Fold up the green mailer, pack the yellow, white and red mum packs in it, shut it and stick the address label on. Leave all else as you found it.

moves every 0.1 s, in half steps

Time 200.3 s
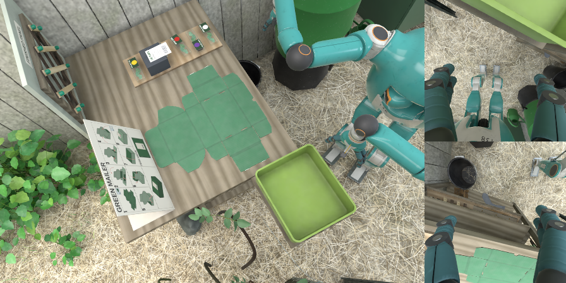C566 R547784501500600500573500432126t500425646i512574647m488574647e555730427 L600793360500600500427500568126t500575645i512426647m488426647e660746315

hold
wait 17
Rt500501500i500499500m500499500 L501498492
Rt500509500i500491500m500491500 L501492453
Rt500512500i500488500m500488500 L503484411
Rt500511500i500489500m500489500 L504480390
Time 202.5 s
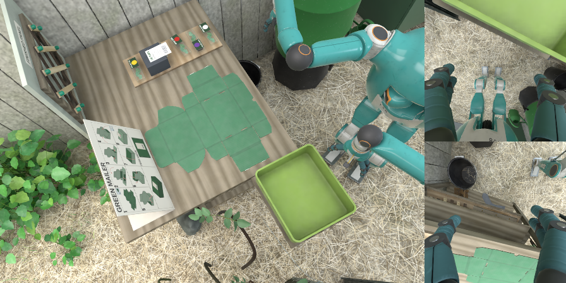C566 R547784501500600500573500432112t500435646i512564647m488564647e555730427 L600790346500600501427500568126t500575645i512426647m488426647e664746312

Rt500508499i500490499m500490499 L504480388
Rt500507500i500489500m500489500 L502480393
Rt500506500i500489500m500489500 L502478391
Rt500506500i500488500m500488500 L502478389
Rt500507500i500489497m500489497 L502480391498498500500
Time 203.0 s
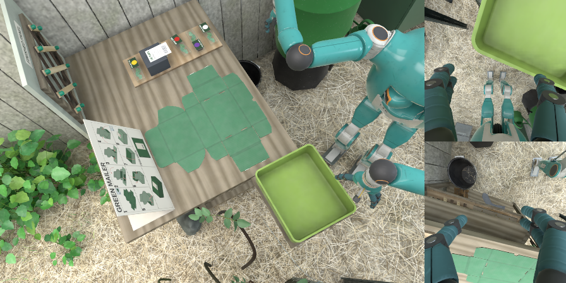C566 R547784501500600500573500432087t500445646i512548647m488548647e555730427 L601784316500600501427500568126t500575645i512426647m488426647e673743305

Rt500507500i500489493m500489493 L504480390
Rt500508500i500488487m500488487 L503482400
Rt500509498i500488486m500488486 L503488437
Rt500509494i500496493m500496493
Rt500509491i500496495m500496495
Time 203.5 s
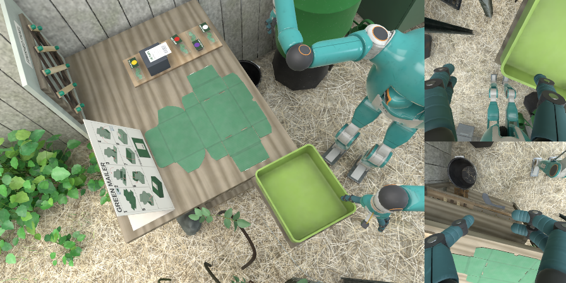C566 R547784501500600500573500432058t500457643i512532633m488532633e555730427 L602781299500600500427500568126t500575645i512426647m488426647e674740305

Rt500510488
Rt500512492i500498499m500498499 L500500500
Rt500513498i500493497m500493497
Rt500499500i500499500m500499500
Rt500498496i500501500m500501500
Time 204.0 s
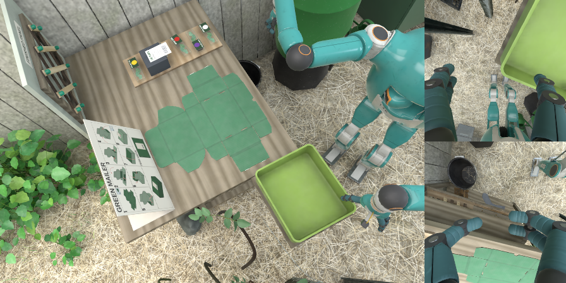C566 R547784501500600500573500432041t500470634i512528630m488528630e555730427 L602781299500600500426500568126t500575645i512426647m488426647e674740305

R498500500t500498496i500502501m500502501
R492502499503494504500t500505498i500496499m500496499
R480506499507486509500t500499500i500501500m500501500
R465508497514476514500t500499499
R451506497521468517500
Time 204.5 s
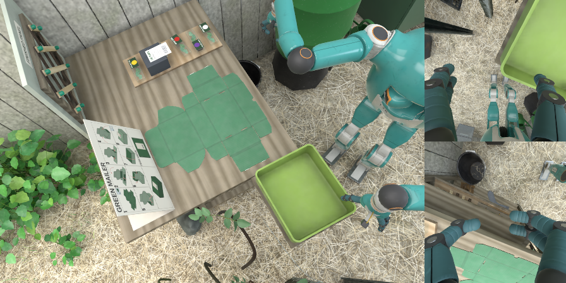C566 R541785501492599507581511443044t500469630i512529630m488529630e556731424 L602781299500600500426500568126t500575645i512426647m488426647e674740305

R438506493525460521500
R430504488530456524500
R423502485538452527500
R418494480545448530500e531530437
R419488472549448529500e539528434
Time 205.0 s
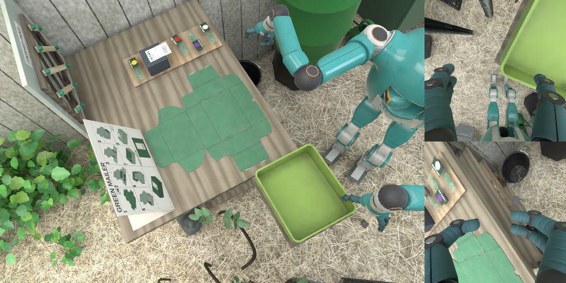C566 R519785498460587529590544493045t500468630i512530630m488530630e562738410 L602782299500600500426500568126t500575645i512426647m488426647e674740305

R424480467553450529500e543536435
R434476463558454526500e549542434
R445472460560462525500e555544435
R459468457560468523500e559548437
R475468457560476521500e563548446
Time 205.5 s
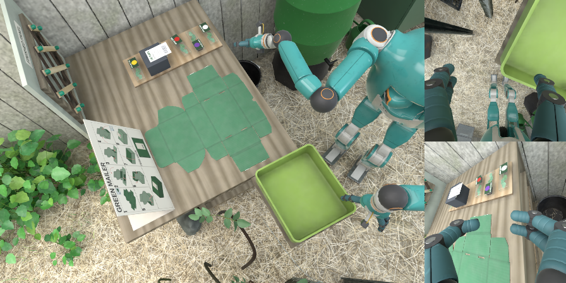C566 R503776487429552548570549551045t500468630i512530630m488530630e575749393 L602781299500600500426500568126t500575645i512426647m488426647e674740305

R490474459557482518500e564550452
R501482464549488515500e559550461
R509492468542492512500e556550469
R516498473538496509500e555546476
R521500479533500507500e552542480
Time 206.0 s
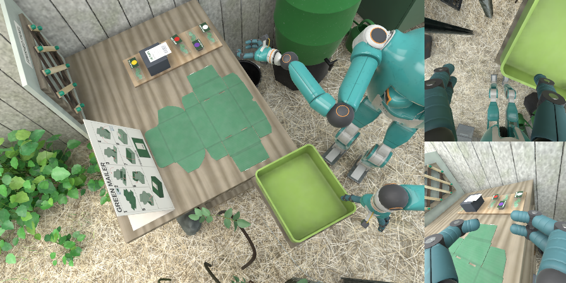C566 R505772478420521557560530574045t500468630i512530630m488530630e592762383 L602781299500600500426500568126t500575645i512426647m488426647e674740305

R526504482529502504500e548540483
R527506488523504503500e541532488
R523506493518504501500e535526491
R521506495514504502500e529520494
R518506495510504501500
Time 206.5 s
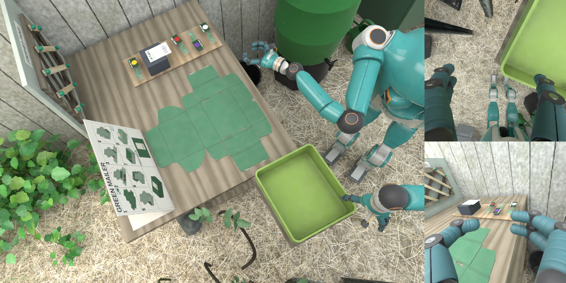C566 R512774476422508562562517576045t500468630i512530630m488530630e602770380 L602781299500600500426500568126t500575645i512426647m488426647e674740305

R510504499
hold
R500500500
hold
hold
R496470476521494507500
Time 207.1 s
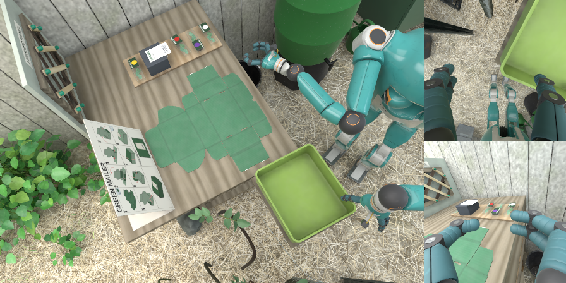C566 R512773475422506562562515577045t500468630i512530630m488530630e604771379 L602781299500600500426500568126t500575645i512426647m488426647e674740305

R495440454544486514500
R496432444551482517500
R494430444551482519500
R492430445551482519500
R492430445551480517500
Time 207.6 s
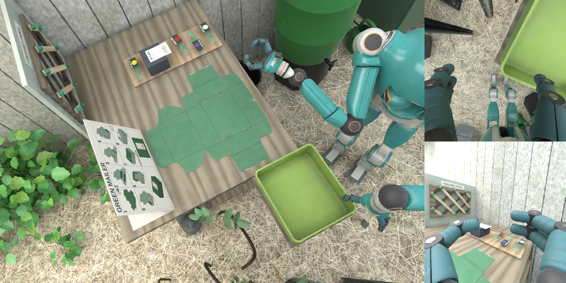C566 R510753460416467543549484586045t500468630i512530630m488530630e614799390 L602781299500600500426500568126t500575645i512426647m488426647e674740305

R494428444551480517500
R494428446551482519500
R492428447551482519500
R490428447551480517500e443556607
R492428447551480517500e430540613
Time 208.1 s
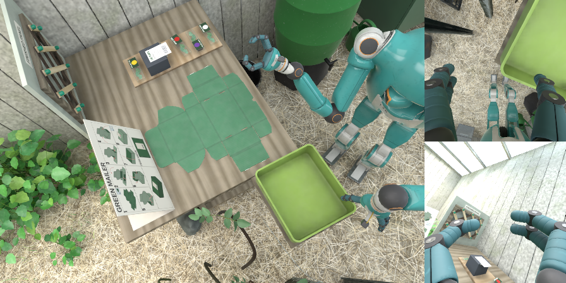C566 R509732444419442506540452578045t500468630i512530630m488530630e605820415 L602781299500600500426500568126t500575645i512426647m488426647e674740305

R492428447551482519500
R492436447551482519500
R492446445550482521500
R491466441548484523500
R491488437547486527500
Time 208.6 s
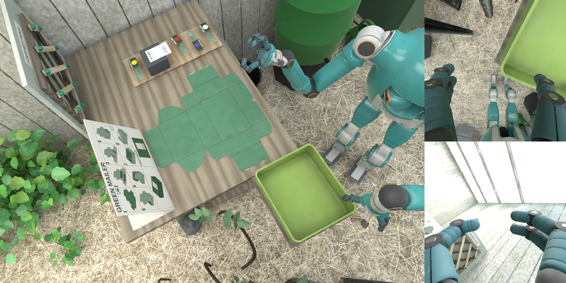C566 R507719427433434465543428555045t500468630i512530630m488530630e585822451 L602781299500600500426500568126t500575645i512426647m488426647e674740305

R492510430547488531500
R489528427545488534500
R489538427545488534500
R489542425545490534500
R491540423543490534500
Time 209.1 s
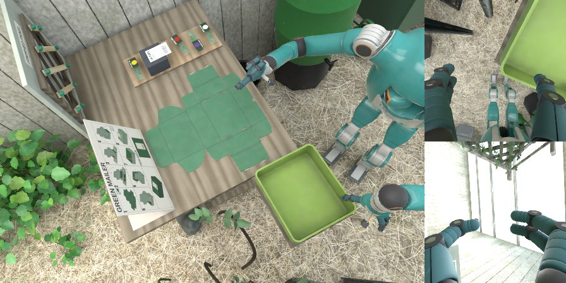C566 R504728405459440432562427528045t500468630i512530630m488530630e574800495 L602781299500600500426500568126t500575645i512426647m488426647e674740305

R492538420544488536500
R492538420546488536500
R492538420546488536500
R492538420545488534500
R492538420545490534500
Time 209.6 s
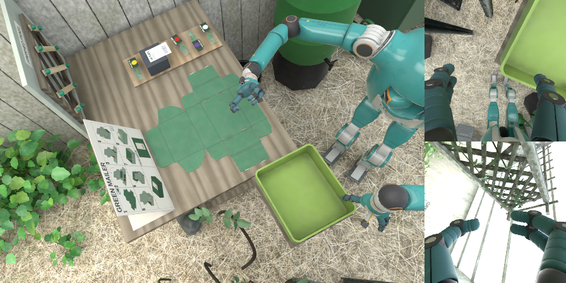C566 R503739383485464408583444508045t500468630i512530630m488530630e560767497 L602781299500600500426500568126t500575645i512426647m488426647e674740305

R492538420546490536500
R493538424545490534500e466458436
R493540424545490532500e472476433
R496540422543490532500e473468427
R510536428543488534500e478458433
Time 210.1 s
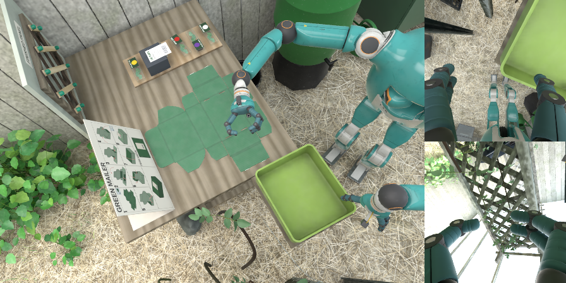C566 R501750363500501400596472499045t500468630i512530630m488530630e551755479 L601781299500600500426500568126t500575645i512426647m488426647e674740305

R527536439545488534500
R554536458543486534500
R581534476541484532500
R606534494539482533500
R622532506537482531500
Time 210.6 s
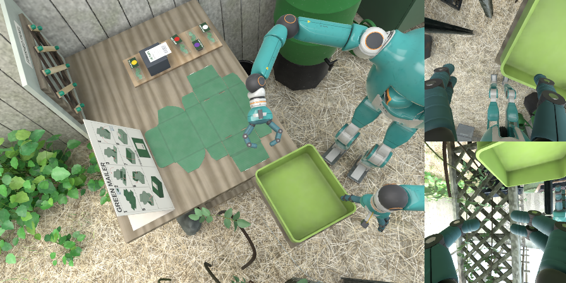C566 R522761355507540409600502508045t500468630i512530630m488530630e551742474 L602781299500600500426500568126t500575645i512426647m488426647e674740305

R631534511539480531500
R631534511539480529500
R633534511539480529500
R631534511539480529500
R633534509539480531500
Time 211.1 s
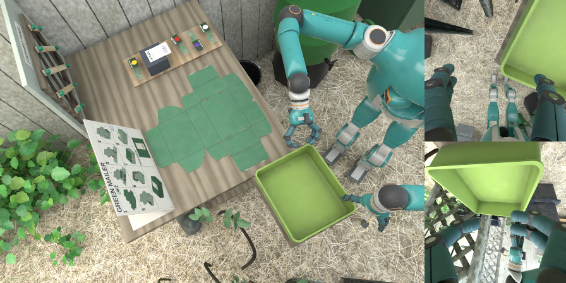C566 R558771359506571430593522531045t500468630i512530630m488530630e553732475 L602781299500600500426500568126t500575645i512426647m488426647e674740305

R633534509539480531500
R631534509539480529500
R629534509537482529500
R631534509537482529500e508470363
R633534511539480531500e525466341
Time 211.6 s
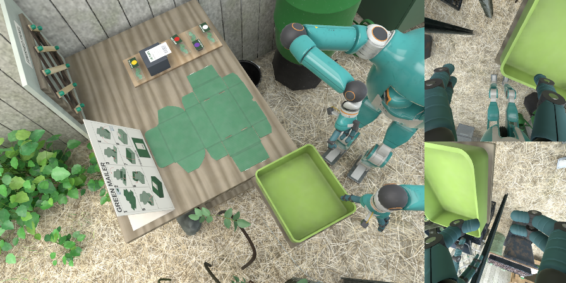C566 R594781362493591459577531555045t500468630i512530630m488530630e551726448 L601781299500600500426500568126t500575645i512426647m488426647e674740305

R633536511539480531500e551466325
R629536509537482529500e579464325
R586524507525488519500e564480383
R535508503511494506500
hold
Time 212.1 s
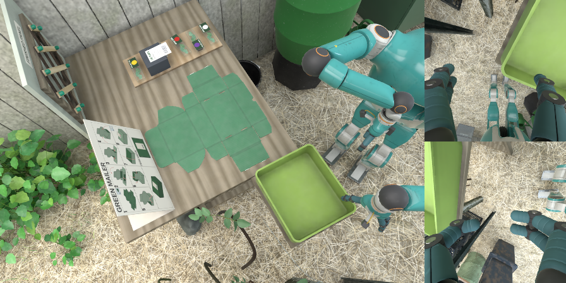C566 R617787364479596479565529570045t500468630i512530630m488530630e565720413 L602781299500600500426500568126t500575645i512426647m488426647e674740305

hold
hold
hold
R502500498
R502500498
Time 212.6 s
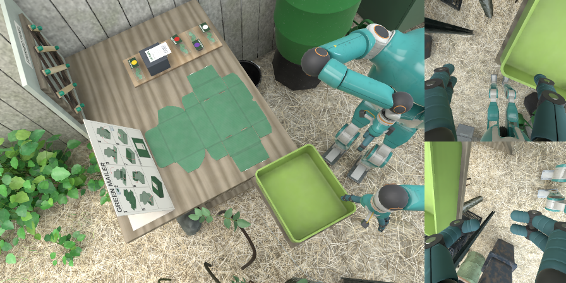C566 R616787363480596479565529570045t500468630i512530630m488530630e565720413 L602781299500600500426500568126t500575645i512426647m488426647e674740305

hold
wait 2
B500499499
B501496498
B502492496
B503489494
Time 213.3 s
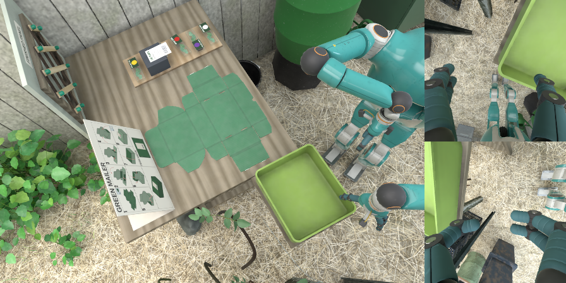C566 R615787364480596479565529570045t500468630i512530630m488530630e564720415 L600781300500600500427500568126t500575645i512426647m488426647e672740306

B503486493
B503483491
B504480489
B505477488
R498500500 B506474487
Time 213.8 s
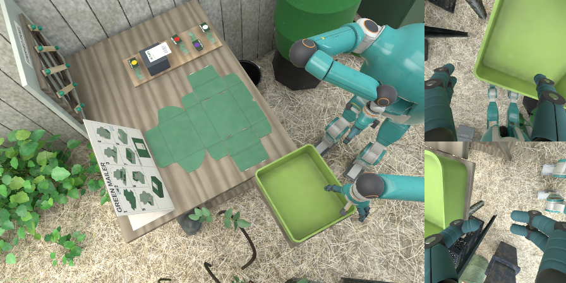C566 R604787372479596480568529568045t500468630i512530630m488530630e555720424 L586781309500600500429500571126t500575645i512426647m488426647e659740312

B506472485
B506470484
B507467483
B507466483
B508464482
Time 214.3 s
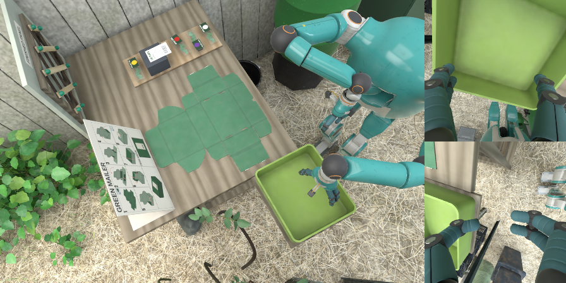C566 R586787387478596481572529563045t500468630i512530630m488530630e540720442 L564781324500600500434500575126t500575645i512426647m488426647e637740323

B508463480
B508463480
B508462480
B508461480
B508461480
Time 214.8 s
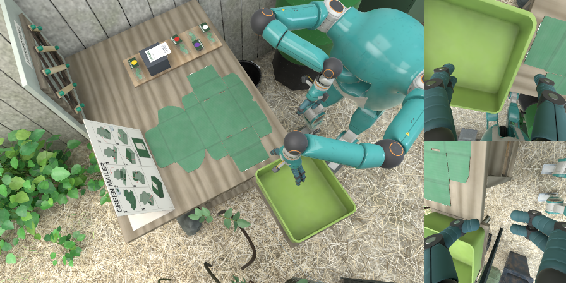C566 R565787406477596483576529558045t500468630i512530630m488530630e523720464 L538781345500600500440500580126t500575645i512426647m488426647e611740338

B508461480
B508462480
B508463480
B507464481
B507465482
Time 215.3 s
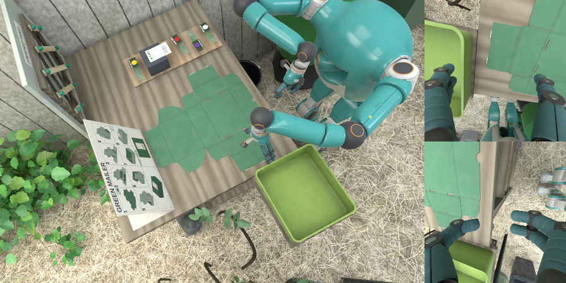C566 R545787426476596485581529552045t500468630i512530630m488530630e508720487 L514781368500600500446500584126t500575645i512426647m488426647e586740355

B507467482
B507469483
B506471485
B506473487
B505476488
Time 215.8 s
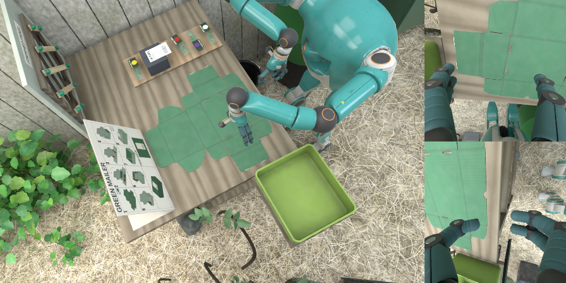C566 R531787444475596486584529547045t500468630i512530630m488530630e497720507 L496781387500600500451500587126t500575645i512426647m488426647e567740370

B504479489
B504482490
B503485492
B503488493
B502491495
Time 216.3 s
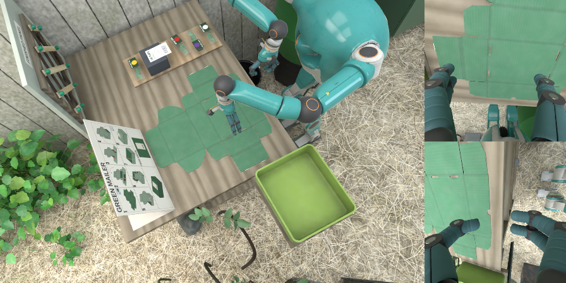C566 R523787454474596487585529544045t500468630i512530630m488530630e492720519 L487781399500600500454500589126t500575645i512426647m488426647e557740379

B501495497
hold
hold
hold
hold
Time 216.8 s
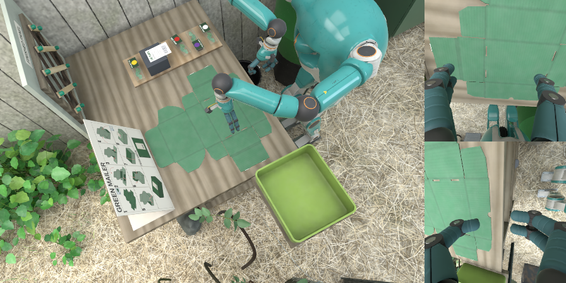C566 R522787455474596487585529543045t500468630i512530630m488530630e492720520 L486781400500600500455500589126t500575645i512426647m488426647e556740380

hold
R498518500 L500544500
R498538500 L498588500
R496546503 L498608500500502500500
R496542503 L498596502
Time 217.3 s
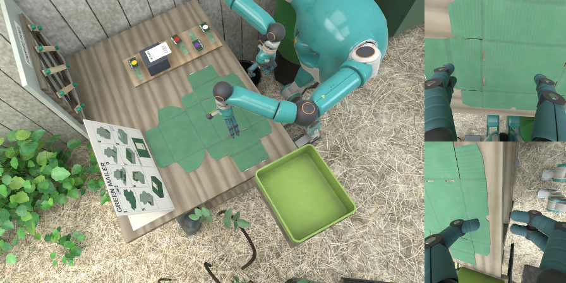C566 R522793456474596487585529543045t500468630i512530630m488530630e490724519 L485797401500600500455500589126t500575645i512426647m488426647e556748379

R498526502 L500558502
L500518500
hold
hold
hold
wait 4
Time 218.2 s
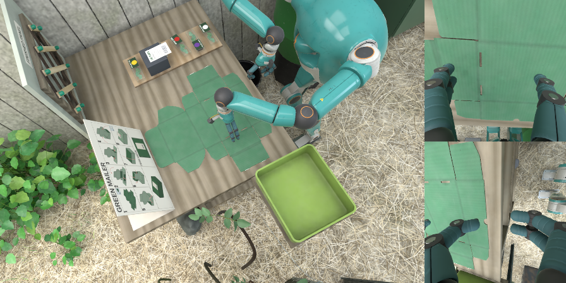C566 R521797456474596487585529543045t500468630i512530630m488530630e490726519 L485804401500600500456500590126t500575645i512426647m488426647e557752378

L498510500
L498532500
L498548500
L498550500
L498540500
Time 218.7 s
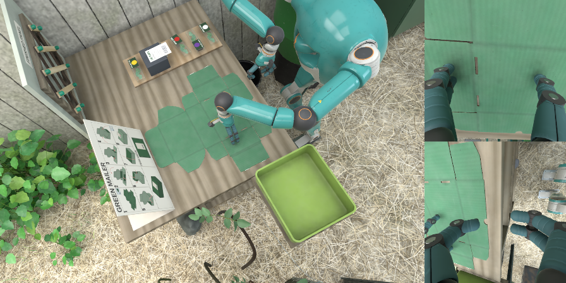C566 R521797456474596487585529543045t500468630i512530630m488530630e490726519 L485814401500600500456500590126t500575645i512426646m488426646e556756379

L500528500
L502522498
hold
L502522498m500502501
L504522501i500502501
L511522506
